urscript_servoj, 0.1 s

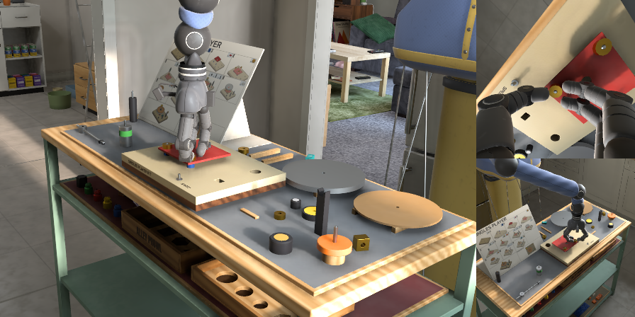R joints 100 29 -123 91 -62 7 -68, 826 -197 73, 1 -1 -100, -77 -64 0, 19, tips 0 -22 158, 15 20 160, -15 20 160. Torso joints 812. Base. Camera 1512 808 500, -60 -73 -33, -78 62 3
servoj([1.7502, 0.5120, -2.1470, 1.5951, -1.0858, 0.1298, -1.1926])
rq_move(223)
set_thumb([0.000, -0.022, 0.158])
set_index([0.015, 0.020, 0.160])
set_middle([-0.015, 0.020, 0.160])
set_torso([0.812])
set_base([0.000, 0.000, 0.0000])

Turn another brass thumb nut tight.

servoj([1.7871, 0.4883, -2.2174, 1.5994, -1.0295, 0.1607, -1.6075])
rq_move(222)
set_torso([0.813])
set_base([0.000, 0.000, 0.0002])
